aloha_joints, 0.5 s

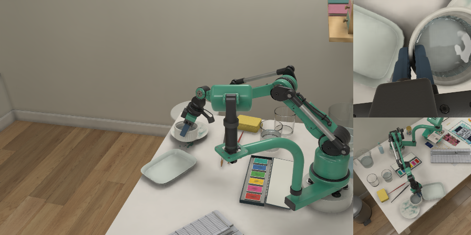R joints -25 52 115 12 67 -27, 445 246 83, 27 34 -90, 76 -65 -2, 7. Camera -607 746 819, 79 -36 -50, -45 -89 -8
[-0.435, 0.900, 2.003, 0.218, 1.173, -0.465, 0.09]

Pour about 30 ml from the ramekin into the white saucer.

[-0.430, 0.923, 1.984, 0.217, 1.171, -0.471, 0.00]
